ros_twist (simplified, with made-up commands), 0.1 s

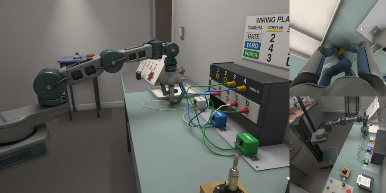R 749 -149 21, 4 -2 -100, -65 -76 0, 9, tips 0 -14 159, 35 0 157, 0 15 160, 24 0 98. Base. Camera 63 -824 393, 57 75 -34, 79 -61 -3

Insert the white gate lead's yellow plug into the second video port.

twist: {linear: {x: 0.003, y: -0.001, z: 0.005}, angular: {x: -0.38, y: -0.42, z: -0.09}}
gripper: {position: 0.000}
thumb: {thumb_x: 0.000, thumb_y: 0.030, thumb_z: -0.020}
index: {index_x: 0.000, index_y: 0.000, index_z: 0.000}
middle: {middle_x: 0.000, middle_y: 0.000, middle_z: 0.000}
ring: {ring_x: 0.000, ring_y: 0.000, ring_z: 0.000}
cmd_vel: {linear: {x: 0.000, y: 0.000}, angular: {z: 0.00}}
